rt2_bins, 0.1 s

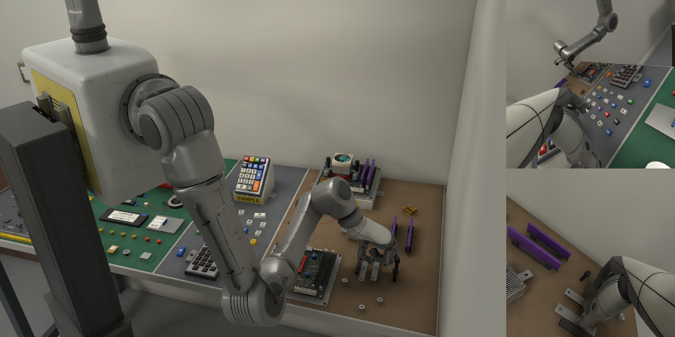R 499 -381 32, 1 -2 -100, 47 -88 2, 7, tips 17 34 122, 18 67 124, 7 47 80, -11 43 71. L 378 192 133, 0 0 -100, -14 99 0, 104, tips 9 10 133, 25 -112 135, 7 -113 135, -11 -113 131. Base. Camera -307 -903 880, 54 67 -51, 75 -66 -7

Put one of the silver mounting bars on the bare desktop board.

0 128 128 127 128 128 128 239 128 128 128 128 128 128 128 128 128 128 128 128 128 128 128 128 128 128 0 128 128 128 128 128 128 128 128 128 128 128 128 128 128 128
